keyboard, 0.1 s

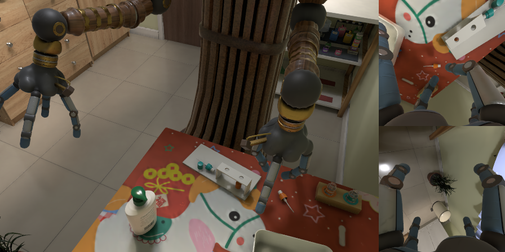R -438 563 593, -29 87 -41, -93 -35 -9, 195, tips 0 -110 179, 110 0 179, 0 109 179, -110 0 179. L 241 642 493, 2 100 1, -88 2 48, 31, tips 0 25 179, 146 0 158, 0 -26 179, -146 0 158. Base. Camera 762, 0 69 72, 100 0 0

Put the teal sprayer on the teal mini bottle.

L> a13 r2 w6 i1 e9 x1
